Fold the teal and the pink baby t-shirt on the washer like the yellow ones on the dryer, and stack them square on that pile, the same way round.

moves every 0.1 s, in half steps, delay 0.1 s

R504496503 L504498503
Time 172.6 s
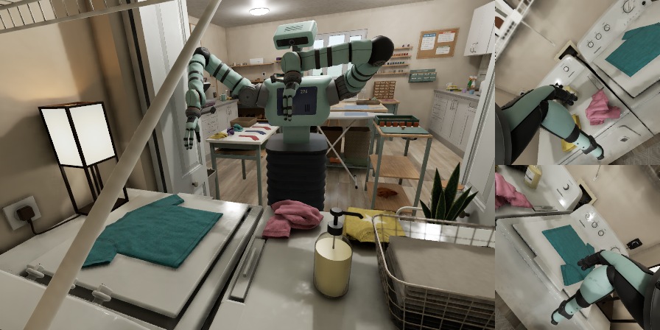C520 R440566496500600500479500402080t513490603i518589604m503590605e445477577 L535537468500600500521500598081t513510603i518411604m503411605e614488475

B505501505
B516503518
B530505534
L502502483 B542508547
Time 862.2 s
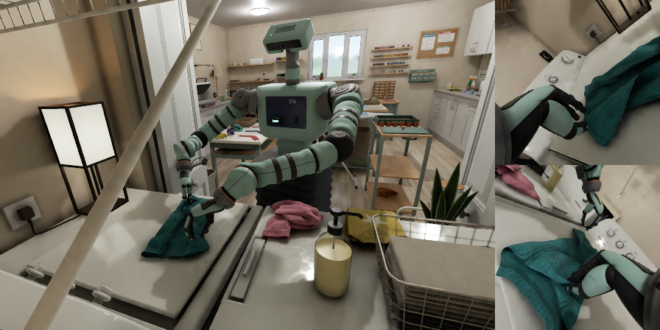C520 R440608447501599486510486401000t513531605i518541605m503539606e435575549 L461602387476597492592525531020t511477604i521445607m501446606e563553415

L510496515503484493500m502496500e499492498
L511496512503482493500t501500500
L511496512504482492500
L509498513504482492500i499500499
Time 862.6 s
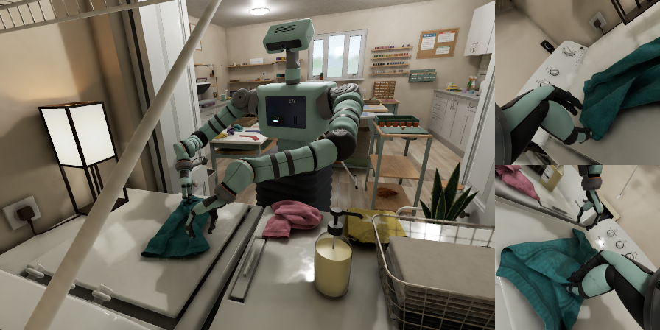C520 R440608447501599486510486401000t513531605i518541605m503539606e435575549 L462602390482598492588519543035t512485604i519437606m503437606e563551415

L508498511504482492500t501499501i499501499m501500499
L505498511504482492500
L504500509504484492500
L503502508503488493500
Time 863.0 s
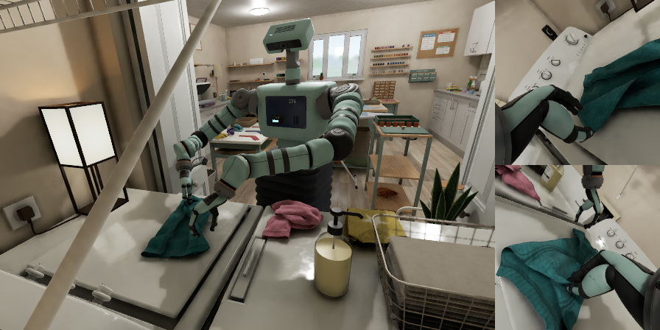C520 R440608447501599486510486401000t513531605i518541605m503539606e435575549 L464602392489599494583512555034t513484604i518438605m504438605e562551415

L505508507502490496500
L505520507
L503530505
L504530502
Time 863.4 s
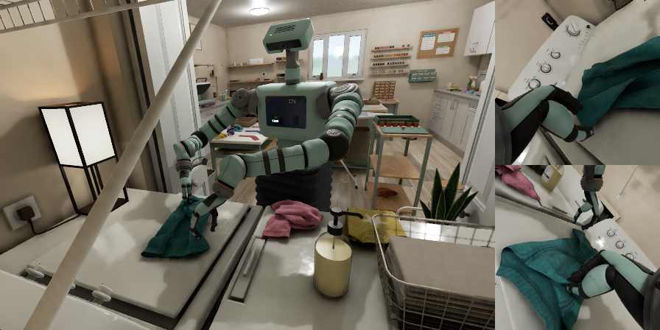C520 R440608447501599486510486401000t513531605i518541605m503539606e435575549 L464605394493600495579509561034t513484605i518438605m504437605e560553417

L504522502
L502510503
hold
hold
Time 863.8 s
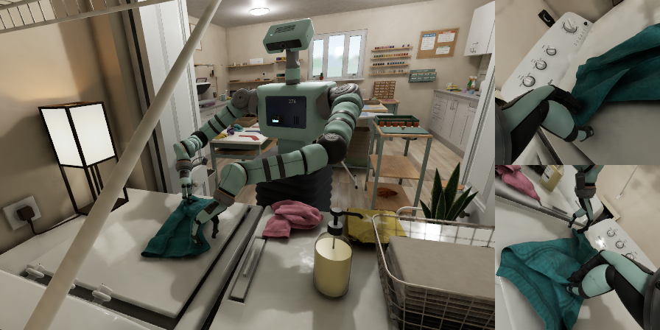C520 R440608447501599486510486401000t513531605i518541605m503539606e435575549 L464610394493600495579509561034t513484605i518438605m504437605e559555418

hold
L503500500
L503502500
L503504500
L503504500
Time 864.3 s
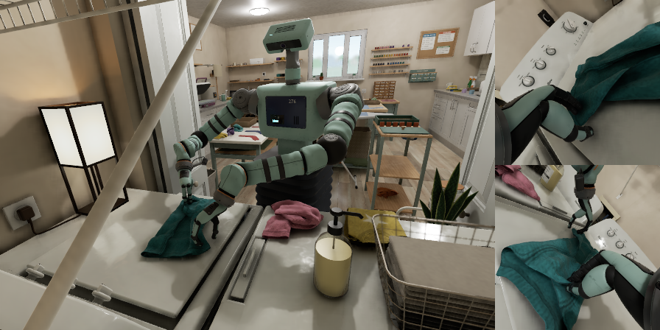C520 R440608447501599486510486401000t513531605i518541605m503539606e435575549 L464611394493600495579509561034t513484605i518438605m504437605e559556418

L503504500
L503502500
L503504500
hold
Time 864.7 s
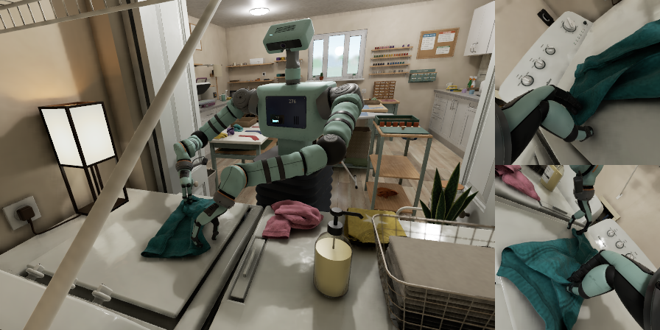C520 R440608447501599486510486401000t513531605i518541605m503539606e435575549 L464612394493600495579509561033t513483605i518438605m504437605e559556419

hold
hold
L503506500
hold
Lt501501500
hold
L502504499
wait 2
Lt501501500
L503504500498500501500t500496500i500505500m500504500
hold
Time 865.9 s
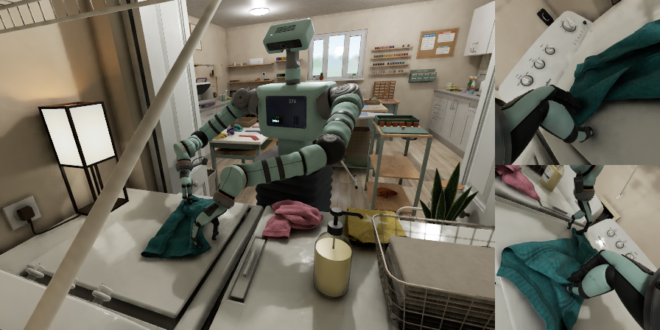C520 R440608447501599486510486401000t513531605i518541605m503539606e435575548 L464612394493600495579508561034t512484604i518438605m504437605e558556419

L504504499497500502500i500505500m500504500
L504504499t501496500i500505500m500504500
L503504500498500504500t500495500i500505500m500504500
L502504499498500504500t500495500i500505500m500504500
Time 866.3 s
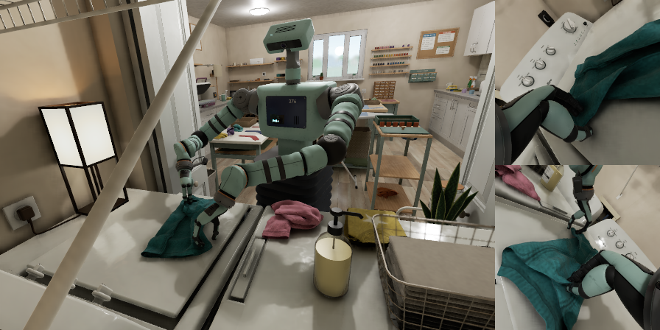C520 R440608447501599486510486401000t513531605i518541605m503539606e435575548 L464612394492600494579510561027t512483604i518444605m504442605e559556419

Li500505500m500504500
L503504498497500502500t501494500i500505500m500504500
Li500505500m500504500
L503504500498500504500t500494500i500505500m500504500
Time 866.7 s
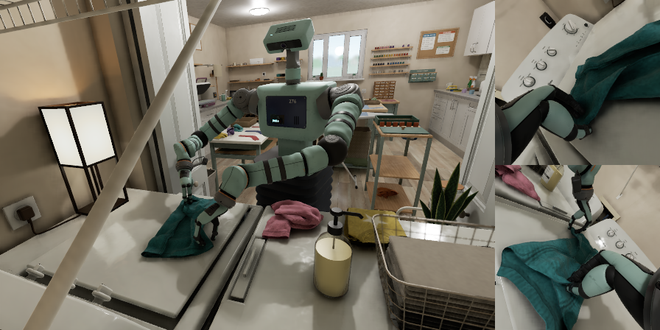C520 R440608447501599486510486401000t513531605i518541605m503539606e435575548 L464612394491599493579512561019t512480605i518450605m504447605e560557419

L503504500498500504500t500494500i500506500m500505500
Lt500494500i500506500m500505500
L503504500497500502500t500494500i500506499m500505500
Lt500493500i500506498m500505500
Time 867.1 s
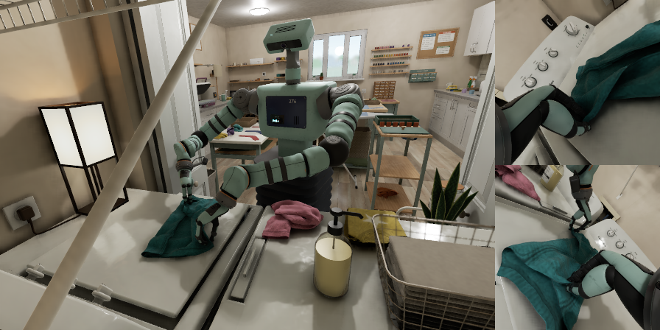C520 R440608447501599486510486401000t513531605i518541605m503539606e435575548 L464612394489599492579514560008t513475605i518456606m504453605e561557418

Lt500493499m500505500
Lt500493499m500505500
L502504499t500492499m500505500
hold
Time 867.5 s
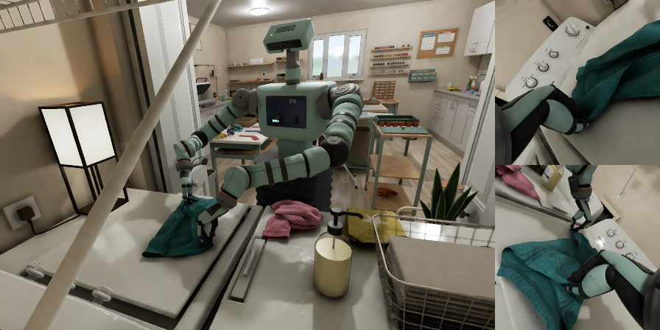C520 R440608447501599486510486401000t513531605i518541605m503539606e435575548 L464612394488599491579515560000t513471605i518459605m504459605e561558418

L502504499498500501500t501492498i499503499m500502499
Lt502484494i498509496m500505497
Lt503477490i498514493m500508495
Lt503476490i498515493
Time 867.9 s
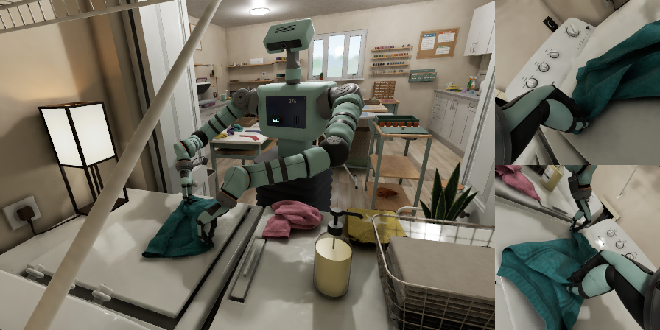C520 R440608447501599486510486401000t513531605i518541605m503539606e435575548 L464612394488599490578515560000t512469605i518458605m504460606e561558418

hold
L503504500
hold
L502498499t503476490
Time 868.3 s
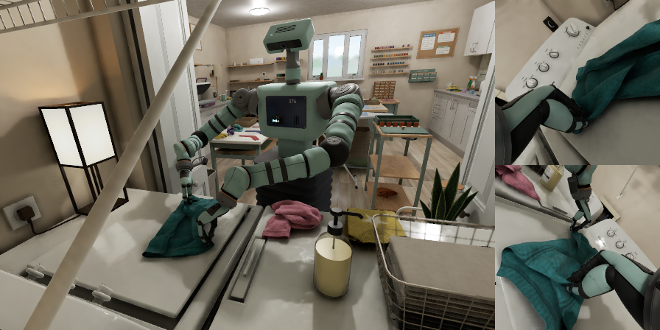C520 R440608447501599486510486401000t513531605i518541605m503539606e435575548 L464612394488599490578515560000t512468605i519460605m502462605e561558418

L502494499500502500500
L500490497
L500484497500504503500i497514493m502507497
L500478497500506503500
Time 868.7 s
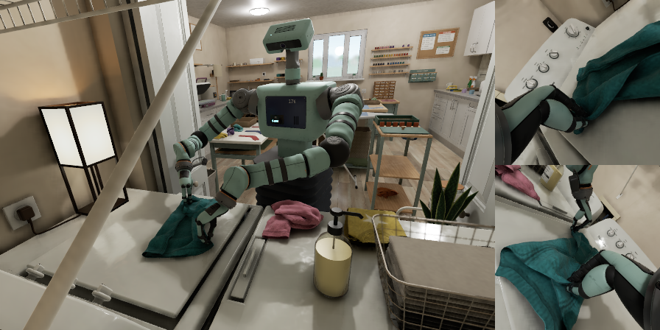C520 R440608447501599486509486401000t513531605i518541605m503539606e435575548 L464611393488599491579515559000t512468605i519460605m502462605e561557418

L499476496498508501500
L497476495498508501500m502507496
L494478495500508503500i498515493
L490480492500510503500
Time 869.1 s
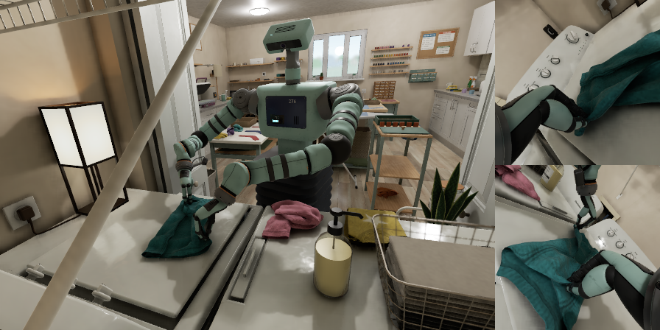C520 R440608447501599486509486401000t513531605i518541605m503539606e435575549 L463607392486599491582517554000t511468605i517459605m502462605e561555417

L487482492498510501500
L484482492498510501500
L479484491500510503500
L476486490500508503500
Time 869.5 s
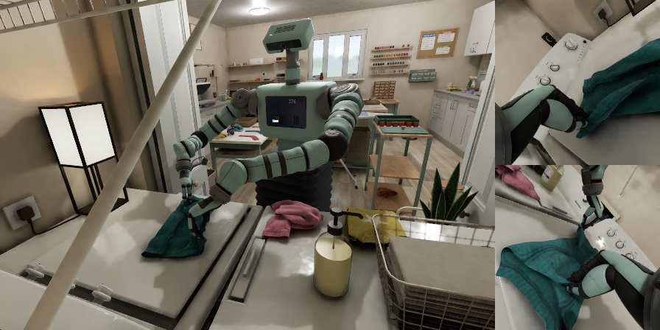C520 R440608447501599486510486401000t513531605i518541605m503539606e435575549 L459603390484598491586518548000t512468605i518460605m502462605e559552417

L475492493500508503500
L477496494498508501500
L478502496498506501500
L479508498
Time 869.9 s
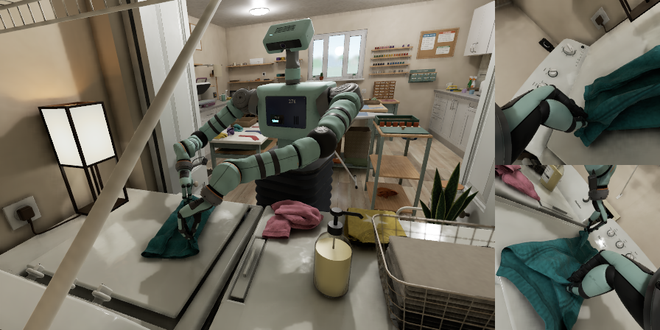C520 R440608447501599486509486401000t513531605i518541605m503539606e435575549 L453603388483598492589519542000t512468605i518460605m502462605e552550420

L480512499500502503500
L480512499
L483512500498502501500
L487512502498502501500
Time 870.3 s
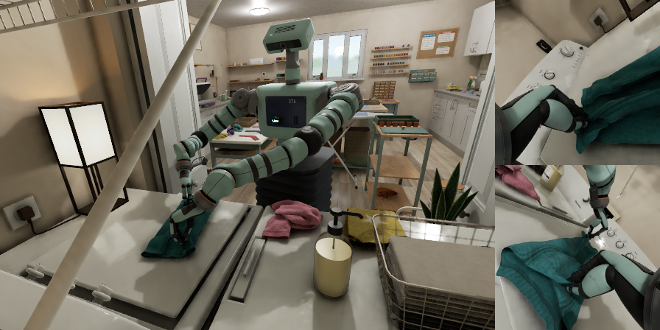C520 R440608447501599486509486401000t513531605i518541605m503539606e435575549 L447606387481598492589520541000t512468605i518460605m502462605e544551427

L495506503
hold
hold
hold
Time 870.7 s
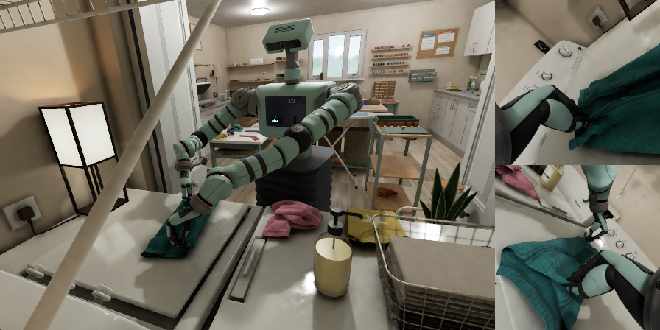C520 R440608447501599486509486401000t513531605i518541605m503539606e435575549 L445608387481598492589521540000t512468605i518460605m502462605e537551434

hold
L504496502498498501500
R501498502t502517493i498491496m501496497 Lt503481492i498509495m501503497
Rt500504498i499504500m500508500 L504496502498496504500t502495497i499496500m500492500
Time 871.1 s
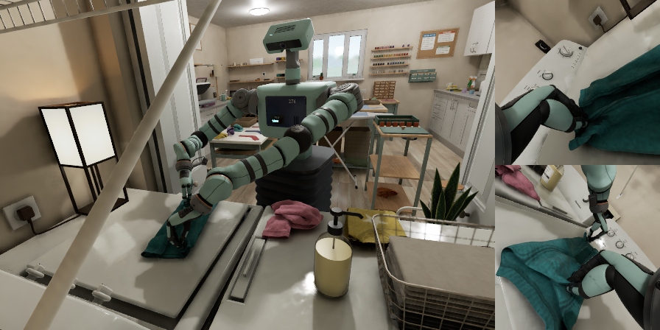C520 R440608447501599486510486401000t513531605i518541605m503539606e435575549 L445608387481598491589521540000t512468605i518460605m502462605e537551434

R501498502t500491499i500516501m500516500 L504496502498496504500t501510499i500484501m501481500
R503498500t500487500i500518501m500519500 L504496502498496504500t502514500i500480501m501480501
Rt500487500i500516499m500514499 L502494503497494507500t501515500i500483499m501485500
R503498500t500493500i500507499 L502494503497492507500t500508500i500493499m501493500
